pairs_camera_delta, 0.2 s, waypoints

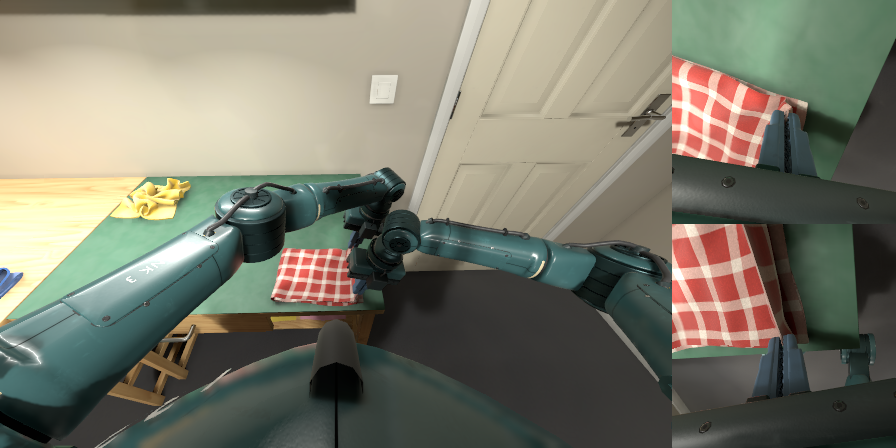R 55 153 540, -29 67 68, 96 20 20, 2. L 48 56 635, -30 67 68, 95 21 21, 3. Base. Head 0 45. Camera 1317, 0 -71 -71

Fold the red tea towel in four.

R: position x=+1 y=+3 z=+3 rotation rx=-0.5 ry=+0.4 rz=-0.4 grip=-2 | L: position x=+2 y=+3 z=+3 rotation rx=+0.0 ry=+0.0 rz=-0.7 grip=-2 | base forward=+0 left=+0 turn_left=+0.0 | head pan=+0.1 tilt=+0.0
